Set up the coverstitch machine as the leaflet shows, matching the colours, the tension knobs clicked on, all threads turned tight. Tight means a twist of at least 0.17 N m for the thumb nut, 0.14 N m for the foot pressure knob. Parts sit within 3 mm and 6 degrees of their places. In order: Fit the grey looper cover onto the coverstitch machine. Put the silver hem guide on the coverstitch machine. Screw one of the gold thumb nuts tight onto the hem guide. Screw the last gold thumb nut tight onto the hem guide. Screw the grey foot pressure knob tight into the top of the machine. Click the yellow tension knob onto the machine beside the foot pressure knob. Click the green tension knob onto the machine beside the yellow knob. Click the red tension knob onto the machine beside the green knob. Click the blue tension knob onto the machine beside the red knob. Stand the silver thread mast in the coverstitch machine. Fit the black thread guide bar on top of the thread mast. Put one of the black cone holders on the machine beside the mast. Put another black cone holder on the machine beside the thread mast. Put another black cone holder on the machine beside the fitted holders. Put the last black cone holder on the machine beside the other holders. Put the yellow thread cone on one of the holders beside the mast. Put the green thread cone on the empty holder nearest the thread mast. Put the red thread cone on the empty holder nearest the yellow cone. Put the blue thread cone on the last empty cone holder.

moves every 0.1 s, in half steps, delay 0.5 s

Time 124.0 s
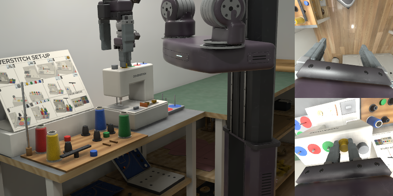C513 R472563703500600500439500421025e499450671 L478525523500600500563500422094e530424536

hold
hold
R503498497
hold
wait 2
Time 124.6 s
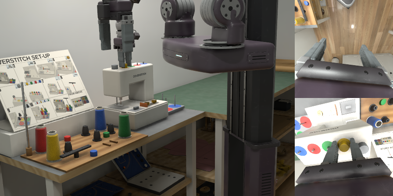C513 R472563703500600500439500421035e499450671 L478525523500600500563500422094e530424536

R503480497
R504464495
R504460484500502500500
R505470470500506500504
R507486449500512500500
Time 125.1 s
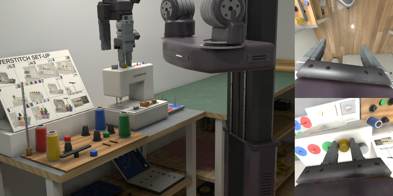C513 R472563703500600500439500421035e499450671 L478525523500600500563500422094e530424536

R504500429498518499500
R498520416498526499500
R493538407499534502500
R487556411499538502500
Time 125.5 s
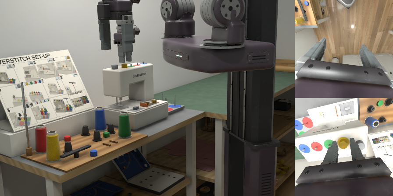C513 R473556700500600500437500422039e501445666 L478525524500600500563500422094e530424536

R481566422499538502500
R473576432497540501500
R467580440497538501500
R468584445499538502500
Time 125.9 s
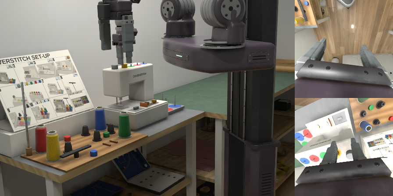C513 R472562681500600500422500438039e500444659 L478525523500600500563500422094e530424536

R467586447499540502500
R466586448499538502500
R466586448499538502500
R468586449499538502500
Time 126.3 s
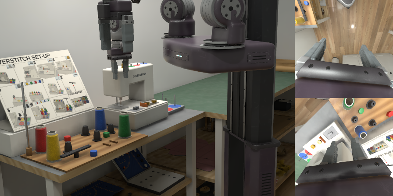C513 R467576668501600500409500459039e488454656 L478525523500600500563500422094e530424536

R470588450499538502500
R475588454501534503500e464588467 Le498500499
R481584461501530503500
R487568472501518503500
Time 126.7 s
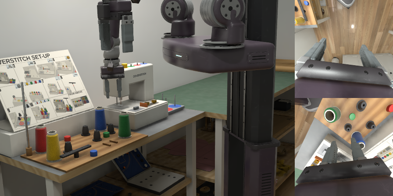C513 R459594658501600500401501486039e475469652 L478525523500600500563500422094e530424536

R494548483499508502500
R498524493
hold
R502500501
